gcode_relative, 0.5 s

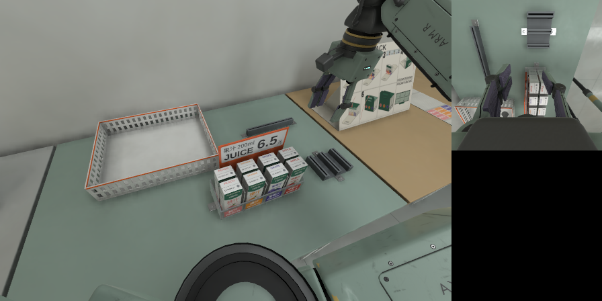R 684 -132 1048, 0 0 -100, -81 -59 0, 60. Base. Head 15 48. Camera 232 20 1323, 65 17 -74, 26 -97 0

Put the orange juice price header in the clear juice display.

M2
